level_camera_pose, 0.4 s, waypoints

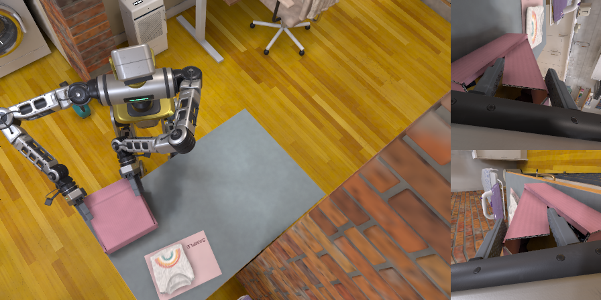R -430 1417 340, 54 44 -71, -47 86 18, 62. L -240 1417 454, 37 44 -81, -6 -86 -50, 62. Base. Camera 1546, 8 90 42, 100 -8 0
R392854335554544429453586518062 L440854364537544419494414450062 B500500500

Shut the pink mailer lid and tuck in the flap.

R392855335554544429453586518062 L440855364537544419494414450062
